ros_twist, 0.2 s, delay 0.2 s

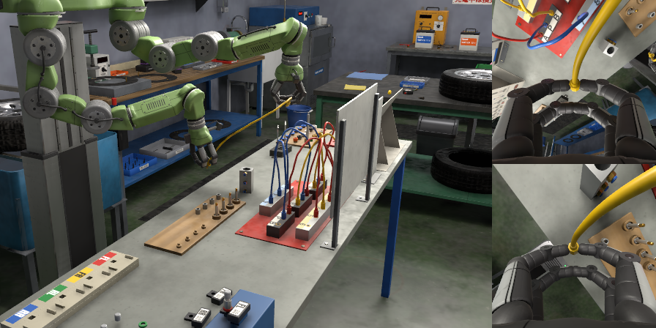R 441 128 108, 10 17 -98, 85 -53 -1, 9, tips 18 -12 131, 18 13 131, -18 4 129, -18 -6 129. L 666 308 318, -13 17 -98, -79 -61 0, 9, tips 20 13 130, 18 -12 130, -18 -5 129, -18 5 129. Base. Camera 1338 -1328 720, -43 84 -34, 89 45 1

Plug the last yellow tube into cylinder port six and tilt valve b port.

right_twist: {linear: {x: 0.008, y: -0.056, z: 0.030}, angular: {x: -0.01, y: 0.04, z: -0.19}}
right_gripper: {position: 0.000}
right_thumb: {thumb_x: 0.000, thumb_y: 0.000, thumb_z: 0.000}
right_index: {index_x: 0.000, index_y: 0.000, index_z: 0.000}
right_middle: {middle_x: 0.000, middle_y: 0.000, middle_z: 0.000}
right_ring: {ring_x: 0.000, ring_y: 0.000, ring_z: 0.000}
left_twist: {linear: {x: -0.054, y: -0.050, z: -0.060}, angular: {x: -0.29, y: -0.29, z: 0.60}}
left_gripper: {position: 0.000}
left_thumb: {thumb_x: -0.002, thumb_y: 0.014, thumb_z: 0.011}
left_index: {index_x: 0.000, index_y: -0.026, index_z: 0.021}
left_middle: {middle_x: 0.000, middle_y: -0.025, middle_z: 0.020}
left_ring: {ring_x: 0.000, ring_y: 0.020, ring_z: 0.015}
cmd_vel: {linear: {x: 0.000, y: 0.000}, angular: {z: 0.00}}
